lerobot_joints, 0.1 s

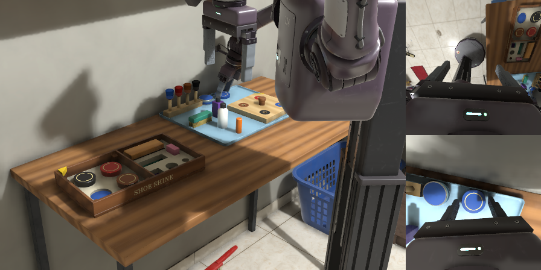R joints 96 116 -126 75 -41 8 84, 197 -737 25, 27 -16 -95, -51 -86 0, 68. L joints 163 43 -107 136 -75 60 -145, 271 130 418, 0 0 -100, 52 -85 0, 110. Torso joints 762. Base. Camera 366 1067 734, -5 -89 -44, -100 5 1
{"right_j1.pos": 95.8, "right_j2.pos": 115.9, "right_j3.pos": -126.3, "right_j4.pos": 74.7, "right_j5.pos": -40.9, "right_j6.pos": 7.7, "right_j7.pos": 84.2, "right_grip.pos": 62, "left_j1.pos": 162.5, "left_j2.pos": 43.0, "left_j3.pos": -106.9, "left_j4.pos": 135.7, "left_j5.pos": -74.9, "left_j6.pos": 60.5, "left_j7.pos": -145.3, "left_grip.pos": 100, "t1.pos": 762.1, "forward.pos": 0.0, "left.pos": 0.0, "turn_left.pos": 0.0}

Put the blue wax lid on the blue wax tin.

{"right_j1.pos": 96.4, "right_j2.pos": 115.5, "right_j3.pos": -127.8, "right_j4.pos": 74.3, "right_j5.pos": -39.8, "right_j6.pos": 7.8, "right_j7.pos": 84.5, "right_grip.pos": 62, "left_j1.pos": 162.6, "left_j2.pos": 43.1, "left_j3.pos": -106.9, "left_j4.pos": 135.8, "left_j5.pos": -74.9, "left_j6.pos": 60.5, "left_j7.pos": -145.3, "left_grip.pos": 100, "t1.pos": 762.1, "forward.pos": 0.0, "left.pos": 0.0, "turn_left.pos": 0.0}
